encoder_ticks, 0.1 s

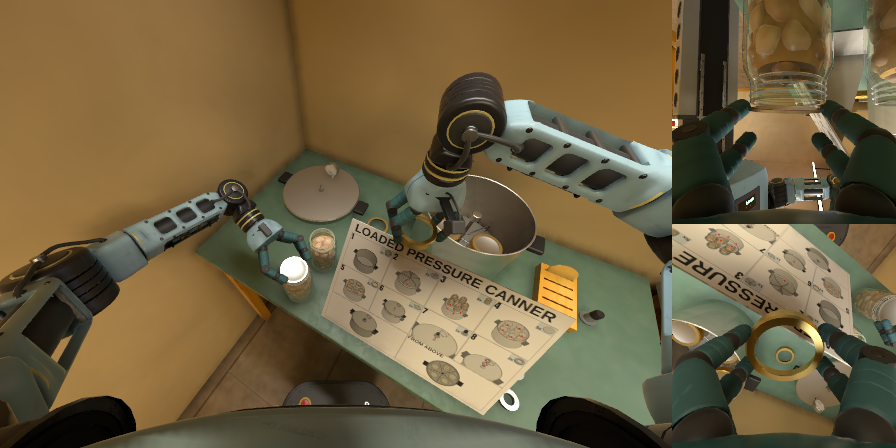R joints 84 48 -72 121 -87 103 160, 393 -150 317, 0 0 -100, -3 100 0, 60, tips 18 -37 131, 19 39 131, -19 39 131, -19 -38 131. L joints 54 39 -74 73 -55 89 -17, 398 103 151, -56 -66 -50, 76 -65 1, 64, tips 18 42 131, 19 -39 131, -19 -37 131, -19 37 131. Torso joints 752. Base. Head 0 53. Camera 128 0 684, 60 0 -80, 0 -100 0
3002,2599,1224,3424,1058,3222,3871,60,18,-37,131,19,39,131,-19,39,131,-19,-38,131,2662,2487,1211,2875,1418,3057,1857,64,18,42,131,19,-39,131,-19,-37,131,-19,37,131,752,0,0,2048,2049,2651

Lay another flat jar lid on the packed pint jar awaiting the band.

3002,2599,1224,3423,1058,3222,3871,44,18,-21,128,21,15,127,-17,14,126,-17,-16,127,2660,2485,1210,2870,1415,3055,1854,62,18,41,131,19,-38,131,-19,-37,131,-19,38,131,752,0,0,2048,2047,2651
